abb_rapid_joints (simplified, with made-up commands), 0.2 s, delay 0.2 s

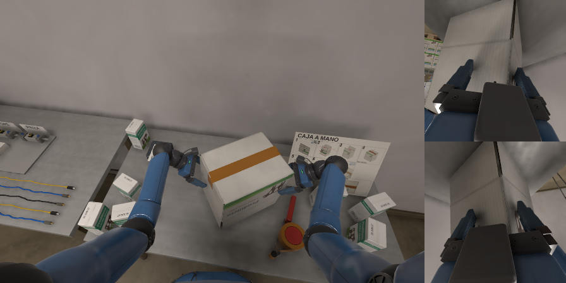R joints 30 20 68 43 -106 71, 508 -298 190, 7 71 -70, -99 10 0, 94. L joints -3 20 69 46 -91 87, 540 35 189, -7 -71 -70, 100 -9 0, 94. Torso joints 835. Base. Head 0 52. Camera 106 0 975, 62 0 -78, 0 -100 0
T_ROB_R: MoveAbsJ [30.4,20.3,68.0,42.7,-106.0,71.0], v10, fine, tool0;
T_ROB_R: g_MoveTo 94.0;
T_ROB_L: MoveAbsJ [-2.6,20.0,68.5,45.5,-90.8,87.0], v10, fine, tool0;
T_ROB_L: g_MoveTo 94.0;
Set_torso [835.3];
Set_base [0.0,0.0,0.0];
Set_head [0.0,51.6];

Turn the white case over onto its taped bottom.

T_ROB_R: MoveAbsJ [24.2,19.9,76.6,48.6,-107.6,78.6], v300, fine, tool0;
T_ROB_L: MoveAbsJ [3.7,19.8,76.7,49.1,-97.3,87.3], v300, fine, tool0;
T_ROB_L: g_MoveTo 93.4;
Set_base [0.1,-0.1,0.0];
